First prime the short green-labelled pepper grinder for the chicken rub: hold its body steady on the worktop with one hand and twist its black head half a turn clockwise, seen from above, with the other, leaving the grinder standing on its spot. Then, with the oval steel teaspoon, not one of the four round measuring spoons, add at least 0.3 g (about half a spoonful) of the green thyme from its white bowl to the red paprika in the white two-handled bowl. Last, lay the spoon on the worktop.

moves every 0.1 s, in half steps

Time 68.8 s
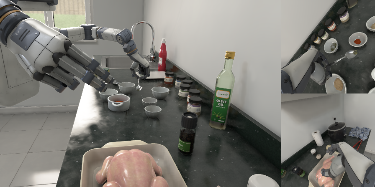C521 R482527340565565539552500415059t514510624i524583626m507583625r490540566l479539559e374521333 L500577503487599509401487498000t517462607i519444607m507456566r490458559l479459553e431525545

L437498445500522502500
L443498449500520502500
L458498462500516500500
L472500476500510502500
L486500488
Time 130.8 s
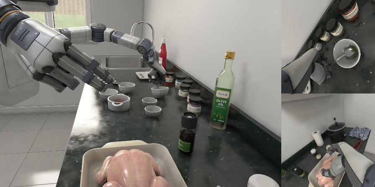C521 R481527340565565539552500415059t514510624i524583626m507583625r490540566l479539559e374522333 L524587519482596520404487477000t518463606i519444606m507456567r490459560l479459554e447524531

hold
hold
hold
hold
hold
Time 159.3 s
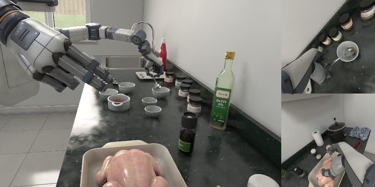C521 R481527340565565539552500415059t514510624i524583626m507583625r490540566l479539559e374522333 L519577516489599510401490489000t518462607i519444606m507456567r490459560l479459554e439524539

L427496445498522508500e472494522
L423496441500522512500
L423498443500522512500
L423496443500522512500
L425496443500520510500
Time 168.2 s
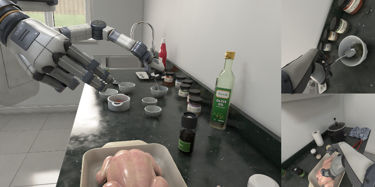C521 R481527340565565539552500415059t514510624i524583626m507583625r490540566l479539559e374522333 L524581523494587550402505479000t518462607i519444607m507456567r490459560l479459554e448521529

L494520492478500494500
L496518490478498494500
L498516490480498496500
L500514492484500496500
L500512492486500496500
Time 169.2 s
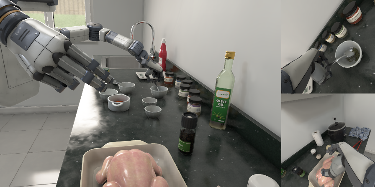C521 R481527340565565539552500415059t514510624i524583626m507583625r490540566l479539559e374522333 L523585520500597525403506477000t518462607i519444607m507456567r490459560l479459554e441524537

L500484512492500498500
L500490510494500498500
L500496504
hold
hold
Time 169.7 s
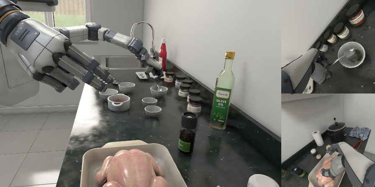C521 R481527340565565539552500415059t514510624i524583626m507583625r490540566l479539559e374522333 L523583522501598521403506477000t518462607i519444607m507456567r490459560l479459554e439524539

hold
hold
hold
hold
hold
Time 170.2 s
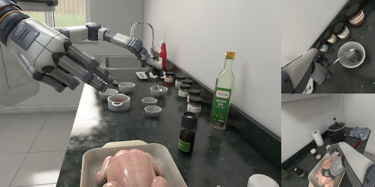C521 R481527340565565539552500415059t514510624i524583626m507583625r490540566l479539559e374522333 L523583522501598521403506477000t518462607i519444607m507456567r490459560l479459554e439524539

hold
hold
hold
hold
hold
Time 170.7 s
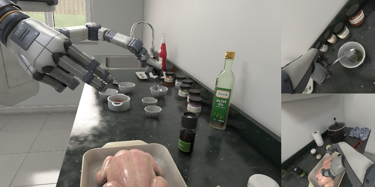C521 R481527340565565539552500415059t514510624i524583626m507583625r490540566l479539559e374522333 L523583522501598521403506477000t518462607i519444607m507456567r490459560l479459554e439524539

hold
hold
hold
hold
hold
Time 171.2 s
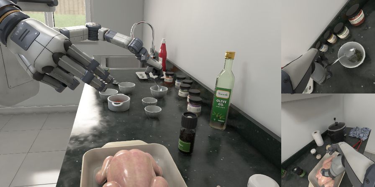C521 R481527340565565539552500415059t514510624i524583626m507583625r490540566l479539559e374522333 L523583522501598521403506477000t518463607i519445607m507456567r490459560l479459554e439524539

Lt500496497
hold
hold
hold
hold
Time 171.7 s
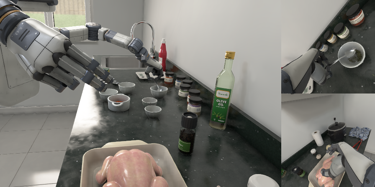C521 R481527340565565539552500415059t514510624i524583626m507583625r490540566l479539559e374522333 L523583522501598521403506477000t518462607i519444607m507456567r490459560l479459554e439524539

hold
hold
hold
hold
hold
L504488502512502516500
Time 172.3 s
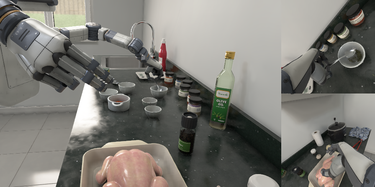C521 R481527340565565539552500415059t514510624i524583626m507583625r490540566l479539559e374522333 L523583522501598521403506477000t518462607i519444607m507456567r490459560l479459554e439524539

L506478504522504530500
L502476498528504526500
L494480494534502516500
L492482494536500510500
L492488492534500508500
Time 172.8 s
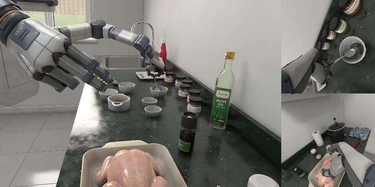C521 R481527340565565539552500415059t514510624i524583626m507583625r490540566l479539559e374522333 L522577522484587547403494478000t518462607i519444607m507456567r490459560l479459554e448520529

L496500492522500506500
L500510494
L502514498494500498500
L502514500482500494500
L500516500478500494500
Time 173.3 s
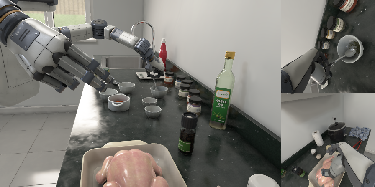C521 R481527340565565539552500415059t514510624i524583626m507583625r490540566l479539559e374522333 L521579521483585551403494477000t518462607i519444607m507456567r490459560l479459554e449520527

L502516496480500494500
L504516494482500496500
L504514494482500496500
L502512494484500496500
L500510494484500496500
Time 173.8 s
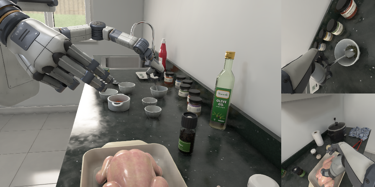C521 R481527340565565539552500415059t514510624i524583626m507583625r490540566l479539559e374522333 L522583519487593535403494479000t518462607i519444607m507456567r490459560l479459554e447522531

L500508496484500496500
L500506496484500496500
L502506496484500494500
L502506498482498494500
L500504498480500496500
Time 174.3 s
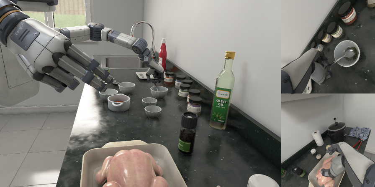C521 R481527340565565539552500415059t514510624i524583626m507583625r490540566l479539559e374522333 L523585518491597520402495479000t518462607i519444607m507456567r490459560l479459554e444524535

L500504498480500496500
L500506498482500494500
L500504502482500494500
L500494510486500496500
L500486516492500498500
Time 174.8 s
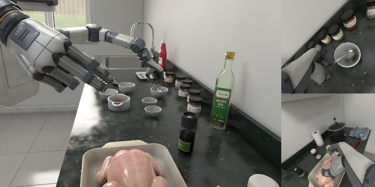C521 R481527340565565539552500415059t514510624i524583626m507583625r490540566l479539559e374522333 L523586518495600504402495480000t518462607i519444607m507456567r490459560l479459554e439526539

L500490512
L500496504498500500500
hold
hold
hold
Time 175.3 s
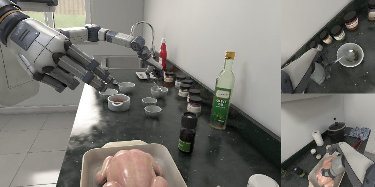C521 R481527340565565539552500415059t514510624i524583626m507583625r490540566l479539559e374522333 L523584519495600502402495480000t518462607i519444607m507456567r490459560l479459554e438525540

hold
hold
L504490502512506508500
L508480506522512514500
L512478504526516510500
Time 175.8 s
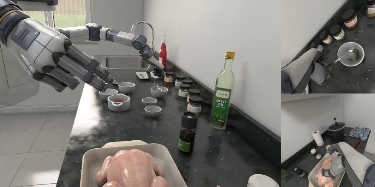C521 R481527340565565539552500415059t514510624i524583626m507583625r490540566l479539559e374522333 L524582520490599511402492484000t518462607i519444607m507456567r490459560l479459554e441524537

L514482504528520506500
L514486502530520504500e518484478
L514488500530520502500e516484480
L514490498528520500500
L512494496528520500500
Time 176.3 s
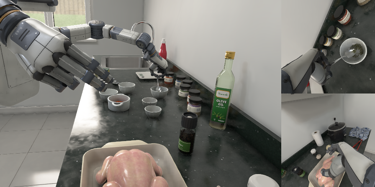C521 R481527340565565539552500415059t514510624i524583626m507583625r490540566l479539559e374521333 L527578521491593536400491499000t518462607i519444607m507456567r490459560l479459554e446521532

L512496494528520500500t500497499
L512498492528520498500
L508506494518512498500
L502512496
L500516496492500500500
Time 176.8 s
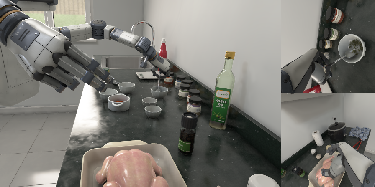C521 R481527340565565539552500415059t514510624i524583626m507583625r490540566l479539559e374521333 L530578521499583556401491511000t518463607i519445607m507456567r490459560l479459554e448521529

L500518494480500502500
L500518494476500504500
L500516492478500502500
L498514492480500502500
L498510494482500502500
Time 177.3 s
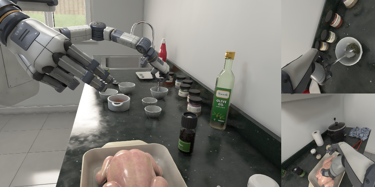C521 R481527340565565539552500415059t514510624i524583626m507583625r490540566l479539559e374521333 L530583518497592540401491513000t518463607i519445607m507456567r490459560l479459554e447523531

L498508496484500502500
L500508496484500502500
L500506496484500502500
L500506496482500502500
L500506496482500502500
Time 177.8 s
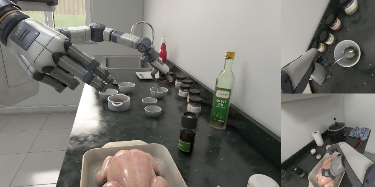C521 R481527340565565539552500415059t514510624i524583626m507583625r490540566l479539559e374521333 L529585516495597525402491515000t518463607i519445607m507456567r490459560l479459554e446524532

L500504498480500502500
L500504500480500504500
L500502502480498502500
L502496506486498502500
L504490512492500500500
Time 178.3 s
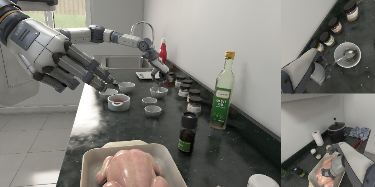C521 R481527340565565539552500415059t514510624i524583626m507583625r490540566l479539559e374521333 L530586516493599508402491516000t518463607i519445607m507456567r490459560l479459554e445526534

L504492508e498506502
L502496504e498508502
hold
hold
hold
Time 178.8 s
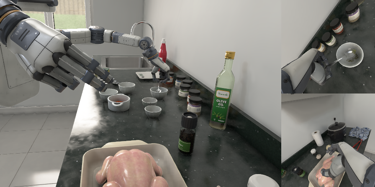C521 R481527340565565539552500415059t514510624i524583626m507583625r490540566l479539559e374522333 L530585517493600507402492516000t518463607i519445607m507456567r490459560l479459554e445527534

hold
hold
L496494502500494500500
L492486506498488500500
L486476510498482500500
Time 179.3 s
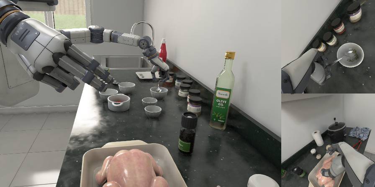C521 R482527340565565539552500415059t514510624i524583626m507583625r490540566l479539559e374522333 L530584517493600507401492513000t518463607i519445607m507456567r490459560l479459554e444527535

L478470506498478500500
L464472494500482502500
L450480479500492504500
L440488463502502506500
L431494451502508506500
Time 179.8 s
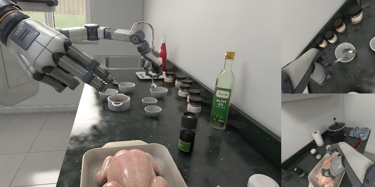C521 R481527340565565539552500415059t514510624i524583626m507583625r490540566l479539559e374522333 L518577514490599505400490501000t518463607i519445607m507456567r490459560l479459554e437525541

L427496445502512506500
L427496443502514508500
L427496443502514508500
L427496445500512508500
L429496447500512508500
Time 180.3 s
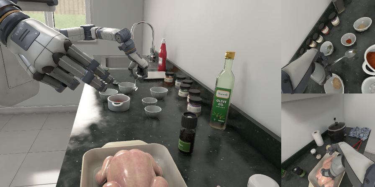C521 R481527340565565539552500415059t514510624i524583626m507583625r490540566l479539559e374522333 L500576500486599509402485511000t518463607i519445607m507456567r490459560l479459554e431526545

L435496451502512508500
L452498463502508506500
L470498476500506504500
L486498488
L496500496
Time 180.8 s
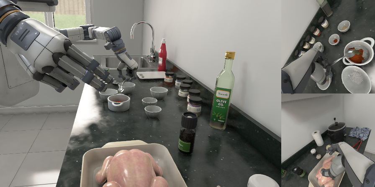C521 R481527340565565539552500415059t514510624i524583626m507583625r490540566l479539559e374522333 L486575491483598511404481518000t518463607i519445607m507456567r490459560l479459554e430525546

hold
hold
hold
hold
hold
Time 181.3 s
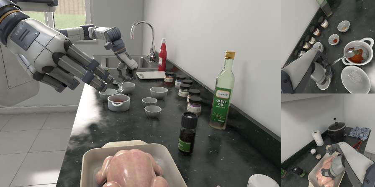C521 R481527340565565539552500415059t514510624i524583626m507583625r490540566l479539559e374522333 L486575490482598511404481519000t518463607i519445607m507456567r490459560l479459554e430525546

hold
Lt500496497
L500498500502500500500
L500496496508500498500
L498492490518500496500e524482482
